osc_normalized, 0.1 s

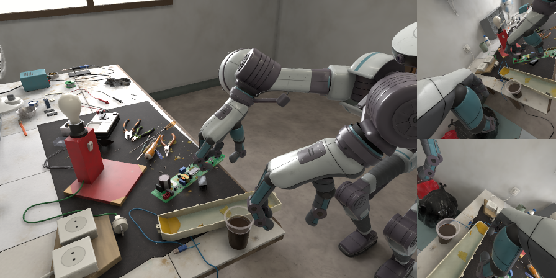R 852 -119 156, 1 0 -100, 100 -3 1, 31, tips 24 23 135, 24 93 137, 9 54 93. L 868 137 216, -1 1 -100, -81 59 1, 56, tips 21 -19 153, 30 -96 154, 5 -96 155. Camera 1165 380 603, -41 -74 -53, -86 50 -2

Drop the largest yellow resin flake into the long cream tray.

[0.001, -0.085, 0.040, 0.000, 0.000, 0.000, 0.48, 0.000, 0.000, 0.000, 0.000, 0.000, 0.000, 0.000, 0.000, 0.000, 0.000, 0.000, 0.000, 0.000, 0.000, 0.000, 0.05, 0.000, 0.000, 0.000, 0.000, 0.000, 0.000, 0.000, 0.000, 0.000]
